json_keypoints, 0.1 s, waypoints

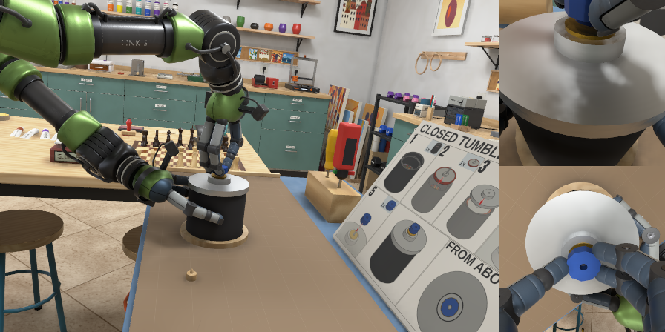R 570 -16 147, -2 0 -100, -73 -69 1, 19, tips 0 -19 144, 12 17 145, -12 18 146. L 560 -16 67, 94 -9 -34, -10 -99 -1, 102, tips 0 60 145, 12 -60 147, -12 -59 147. Camera 385 -754 354, 30 92 -26, 95 -28 11
{"right": {"points": [572.4, -15.7, 267.4, 584.8, -2.7, 147.2, 556.2, -29.8, 147.7], "thumb": [0.0, -18.9, 144.0], "index": [11.5, 17.4, 145.3], "middle": [-11.5, 17.9, 145.6]}, "left": {"points": [448.1, -5.0, 107.7, 554.2, -77.2, 66.7, 566.7, 44.5, 67.4], "thumb": [0.0, 60.0, 145.4], "index": [11.5, -59.8, 147.1], "middle": [-11.5, -59.3, 146.7]}}

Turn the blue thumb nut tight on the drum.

{"right": {"points": [570.1, -14.9, 267.8, 572.9, 7.7, 147.9, 566.8, -37.1, 147.8], "thumb": [0.0, -21.3, 144.1], "index": [11.5, 21.0, 145.7], "middle": [-11.5, 21.4, 146.0]}, "left": {"points": [448.1, -2.3, 105.1, 553.8, -67.8, 62.7, 565.8, 38.4, 63.1], "thumb": [0.0, 20.4, 143.1], "index": [11.5, -27.9, 146.8], "middle": [-11.5, -27.3, 146.5]}}
